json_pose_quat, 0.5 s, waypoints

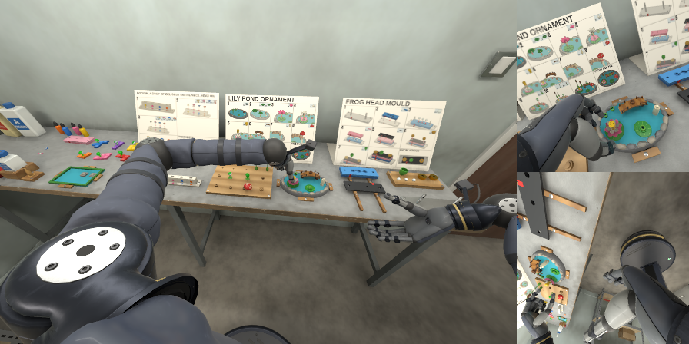R 557 -62 129, -21 98 -4, -9 -6 -99, 96, tips 15 -12 123, 21 106 124, 4 106 125, -13 107 122, -28 104 102. L 602 233 85, 20 -29 -94, -83 -56 0, 30, tips 15 -16 124, 15 -77 125, 7 -43 74, -10 -41 66, -22 -39 59. Base. Head 35 42. Camera 119 48 547, 61 43 -67, 57 -82 0
{"right": {"position": [0.557, -0.062, 0.129], "rotation": [0.685, -0.720, -0.040, 0.108], "gripper": 0.096, "thumb": [0.015, -0.012, 0.123], "index": [0.021, 0.106, 0.124], "middle": [0.004, 0.106, 0.125], "ring": [-0.013, 0.107, 0.122], "little": [-0.028, 0.104, 0.102]}, "left": {"position": [0.602, 0.233, 0.085], "rotation": [0.083, 0.868, -0.464, 0.157], "gripper": 0.030, "thumb": [0.015, -0.016, 0.124], "index": [0.015, -0.077, 0.125], "middle": [0.007, -0.043, 0.074], "ring": [-0.010, -0.041, 0.066], "little": [-0.022, -0.039, 0.059]}, "base": [0.000, 0.000, 0.000], "head": [0.611, 0.734]}

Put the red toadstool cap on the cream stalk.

{"left": {"position": [0.502, 0.362, 0.060], "rotation": [0.052, 0.943, -0.280, 0.174]}}
